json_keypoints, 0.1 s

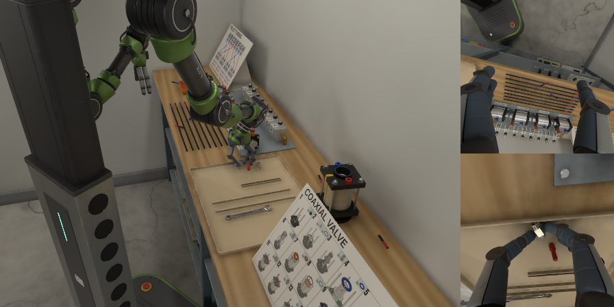R 516 -120 883, -3 -8 -100, 83 -56 2, 25, tips 0 -11 145, 12 20 148, -12 41 147. L 414 321 1136, 0 0 -100, 42 91 0, 126, tips 0 75 145, 12 -74 147, -12 -74 147. Base. Camera -518 -900 1780, 65 52 -55, 63 -78 1
{"right": {"points": [519.5, -110.3, 1002.5, 497.4, -107.9, 882.5, 534.4, -132.9, 883.5], "thumb": [0.0, -11.2, 145.5], "index": [11.5, 20.1, 148.1], "middle": [-11.5, 40.9, 146.7]}, "left": {"points": [413.8, 320.7, 1255.6, 444.8, 386.8, 1135.6, 383.1, 254.4, 1135.6], "thumb": [0.0, 75.2, 145.4], "index": [11.5, -74.1, 146.5], "middle": [-11.5, -74.1, 146.5]}, "base": [0.0, 0.0, 0.000]}

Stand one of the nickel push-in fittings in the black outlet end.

{"right": {"points": [513.5, -109.7, 1000.3, 496.5, -108.8, 879.8, 530.6, -131.9, 881.8], "thumb": [0.0, -9.3, 146.7], "index": [11.5, 17.4, 148.0], "middle": [-11.5, 40.4, 146.4]}, "left": {"points": [413.7, 320.7, 1255.6, 444.7, 386.9, 1135.6, 383.0, 254.5, 1135.5]}, "base": [-0.1, -0.1, 0.000]}
